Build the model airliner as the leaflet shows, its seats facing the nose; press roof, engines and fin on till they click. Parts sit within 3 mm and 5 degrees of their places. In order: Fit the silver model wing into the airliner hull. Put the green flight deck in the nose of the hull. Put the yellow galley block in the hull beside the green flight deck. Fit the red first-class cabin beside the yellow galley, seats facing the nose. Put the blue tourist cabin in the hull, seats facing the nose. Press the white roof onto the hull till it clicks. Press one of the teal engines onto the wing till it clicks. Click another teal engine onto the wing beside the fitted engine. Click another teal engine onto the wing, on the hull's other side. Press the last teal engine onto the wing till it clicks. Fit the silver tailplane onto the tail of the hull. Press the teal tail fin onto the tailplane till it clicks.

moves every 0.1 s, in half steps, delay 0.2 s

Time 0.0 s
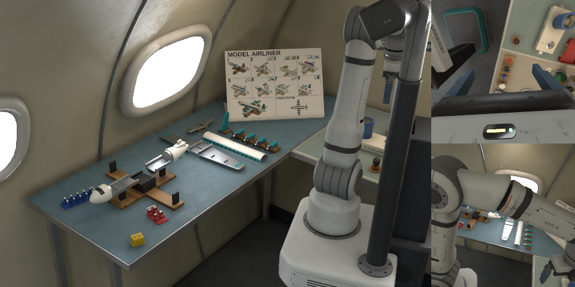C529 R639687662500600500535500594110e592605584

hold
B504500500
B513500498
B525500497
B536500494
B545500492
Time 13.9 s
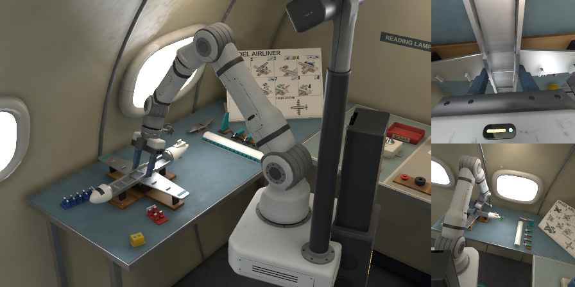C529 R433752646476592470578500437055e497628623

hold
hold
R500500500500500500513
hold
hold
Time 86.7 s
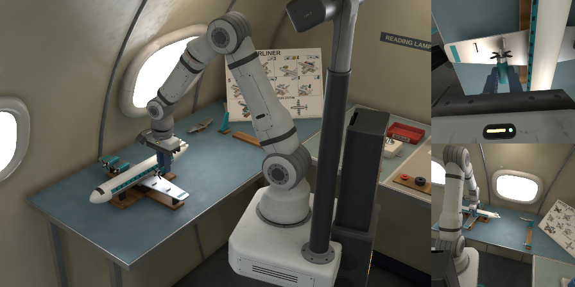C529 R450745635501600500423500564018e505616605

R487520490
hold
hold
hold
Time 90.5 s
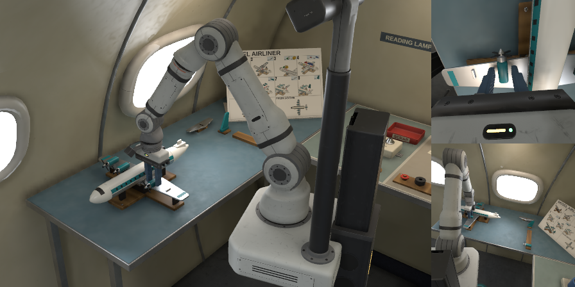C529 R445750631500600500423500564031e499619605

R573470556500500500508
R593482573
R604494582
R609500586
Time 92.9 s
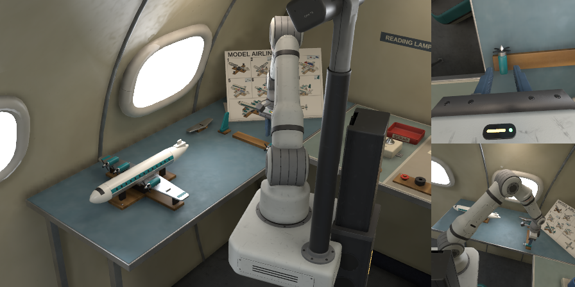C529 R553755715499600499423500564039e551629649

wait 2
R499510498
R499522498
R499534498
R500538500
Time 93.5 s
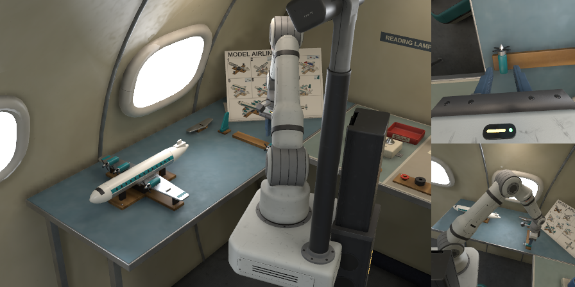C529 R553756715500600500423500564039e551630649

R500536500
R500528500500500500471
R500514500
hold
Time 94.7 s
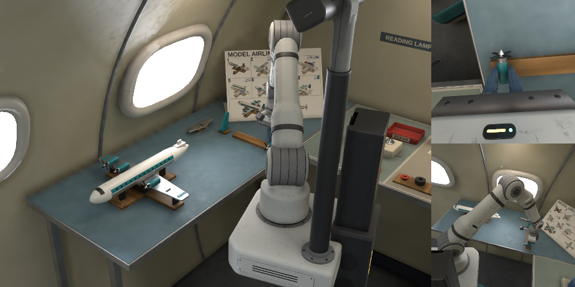C529 R553762715500600500423500564018e551633652

R423470424
R411472413
R404474405
R403476407
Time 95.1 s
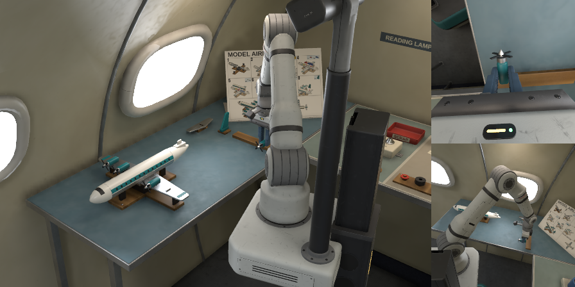C529 R539756701500600500423500564018e544624642

R404478405
R404478405
R403480404
R401480405
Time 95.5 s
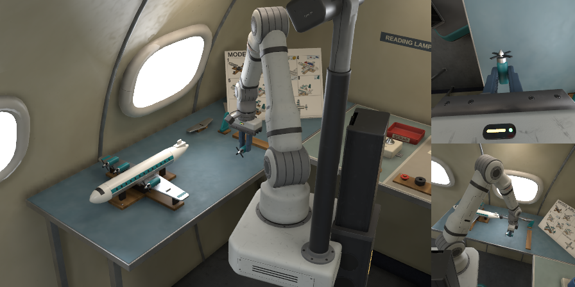C529 R520751683500600500423500564018e535616629

R401482405
R403482407
R401484405
R401486405
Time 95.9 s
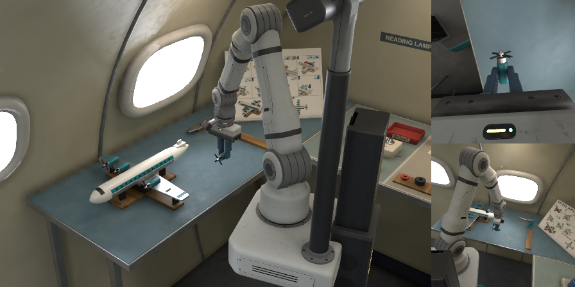C529 R500747664500600500423500564018e527612616

R401488405
R401488405
R400492404
R400496407
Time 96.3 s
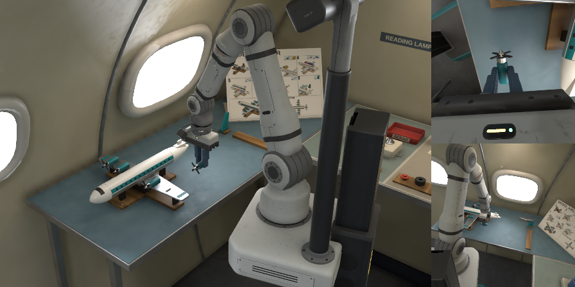C529 R480745644501600500423500564018e521610606

R405504410
R414512421
R441522445
R468526472
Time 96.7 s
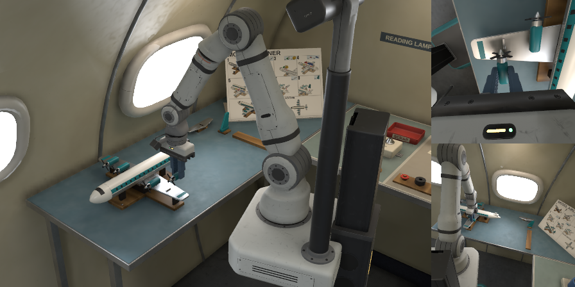C529 R462745626501600500423500564018e512611599

R489520491
hold
hold
hold
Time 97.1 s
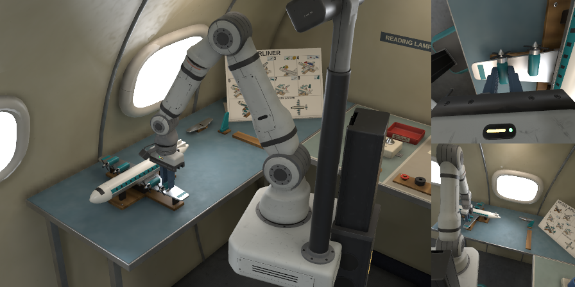C529 R458749622500600500423500564018e507614599

hold
R498502501
R498504501
R500508500
R500510500
R500512500
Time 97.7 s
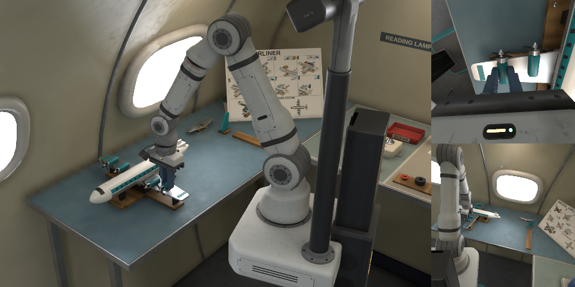C529 R457750622500600500423500564018e506614600

R500512500
R500512500
R500512500
R500514500
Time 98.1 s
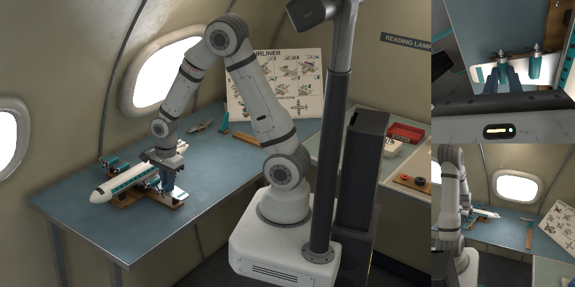C529 R457752622500600500423500564018e505615601

R500518500
R500522500
R500526500
R500530500
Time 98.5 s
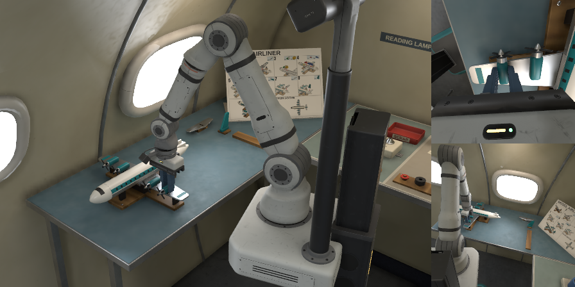C529 R458752622500600500423500564018e504615601

R498502501
hold
hold
hold
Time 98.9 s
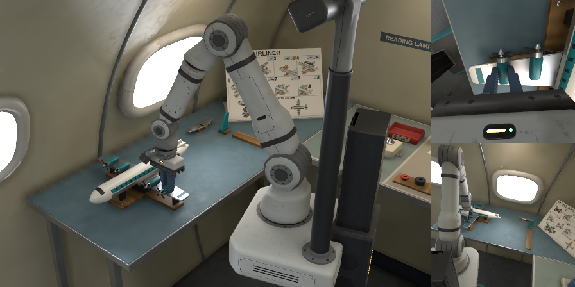C529 R457752622500600500423500564018e505615601

hold
hold
R500500500
R502498499
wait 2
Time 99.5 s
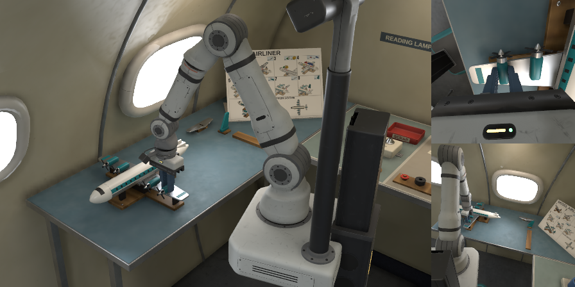C529 R457752622500600500423500564018e505615601

hold
R501498502500500500513
hold
hold
hold
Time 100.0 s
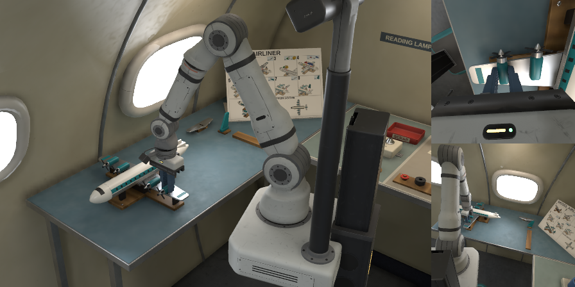C529 R458752622500600500423500564019e505615601

hold
hold
R500492500
R500476500
R502452512500500500526
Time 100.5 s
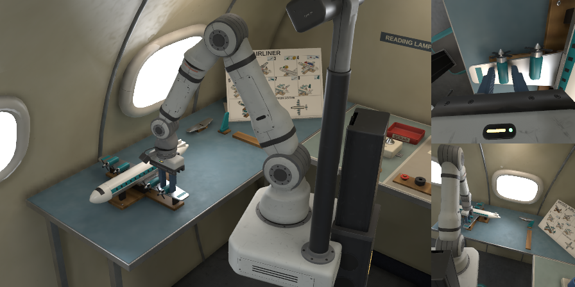C529 R458752622500600500423500564031e505615601

R504430533
R508428569501500502500
R514442606
R519462631504500502500
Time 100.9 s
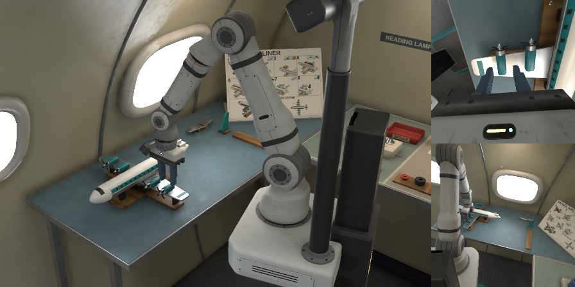C529 R458741627500600500423500564046e514611599

R520480641504502502500
R520492641504502502500
R519500644503500503500
R519506644503500503500
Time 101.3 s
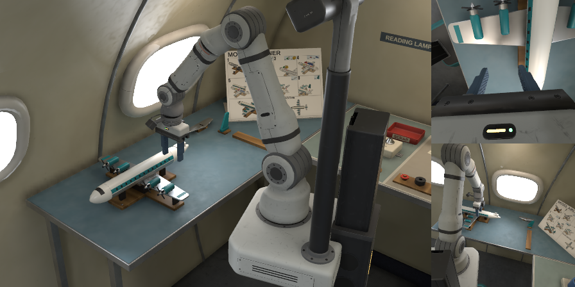C529 R462734652498600501423498564057e516612609

R521510645505500503500
R521516642
R519520644505500503500
R518524642
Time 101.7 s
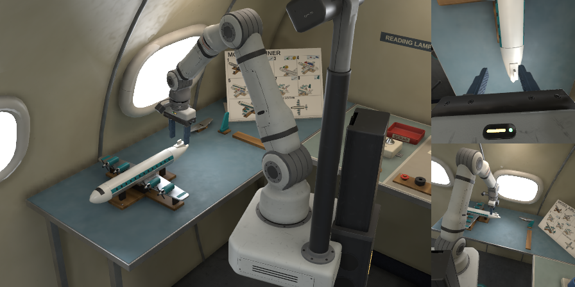C529 R466735681496600503424495564057e515619624

R518526642505500503500
R520530641
R520534641504500505500
R518538639505500506500
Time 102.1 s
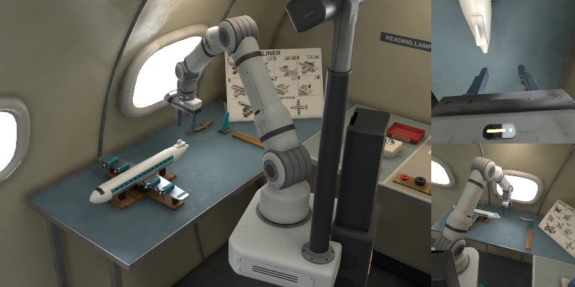C529 R470740709494600505424492564057e514631641

R517544638512500511500
R516552630512500511500
R516560620
R511560593
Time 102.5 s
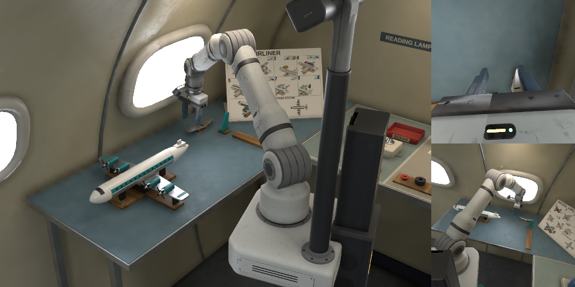C529 R475747737489599509424485564057e515647657

R504552557500500500500
R501534526
R499516508502500499500
hold
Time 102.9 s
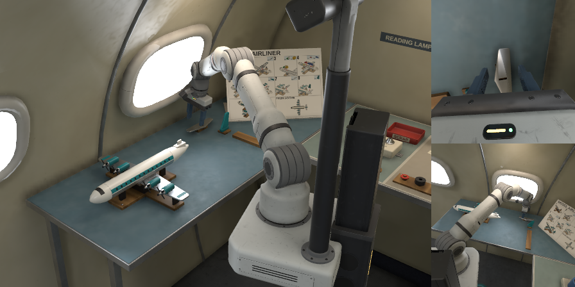C529 R477758753487599510424484563057e515663667

hold
hold
hold
hold
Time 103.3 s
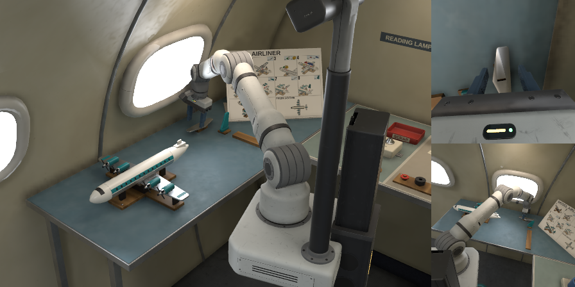C529 R477759753488599511424484563057e515664667

R499514498496500498500
R499528498495500497500
R499538498
R499532498497500497470
R502520499
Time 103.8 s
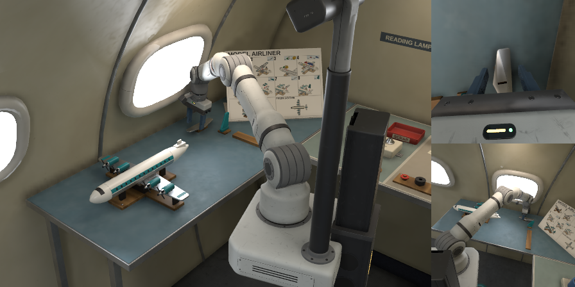C529 R477764753489599508424487564057e514668668

hold
hold
hold
hold
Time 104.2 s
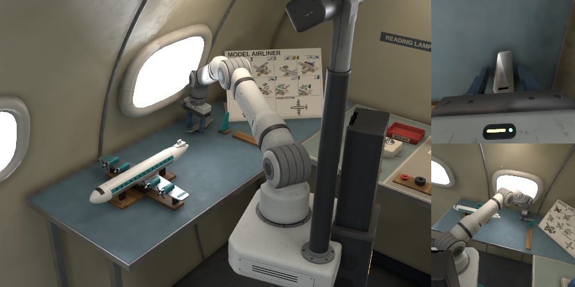C529 R477767753490599507424488564056e514670669

hold
hold
hold
hold
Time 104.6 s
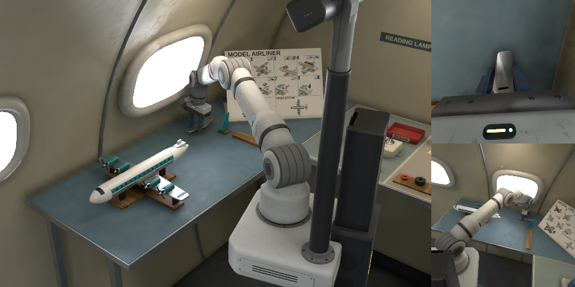C529 R477767753490599507424488564036e514670669

R500496500
R500484500501500502500
R498470494504504505500
R492456472505520509500
R485450442503538510500
R476446413498558504500
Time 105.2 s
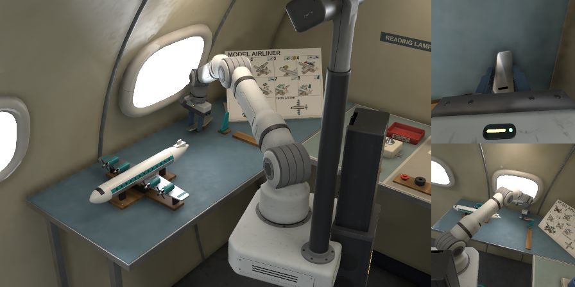C529 R476763752488599509425485565036e514663666

R472444395493570498500
R467446389488578495500
R468448385489580493500
R468452385491580492500
